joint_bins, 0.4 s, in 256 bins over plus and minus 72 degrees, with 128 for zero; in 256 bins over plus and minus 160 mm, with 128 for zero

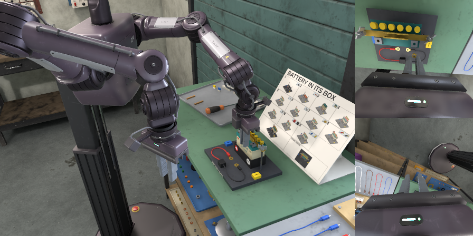R joints 5 131 -13 121 -61 31 62, 355 -431 294, 0 1 -100, -87 50 1, 21. L joints 97 -14 -119 51 -69 24 8, 546 -80 143, 0 0 -100, 51 -86 0, 9. Torso joints 839. Base. Camera 531 -986 814, -21 83 -52, 98 19 -8

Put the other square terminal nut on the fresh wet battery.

128 128 128 128 128 128 128 48 126 126 126 124 129 129 127 0 128 128 128 128
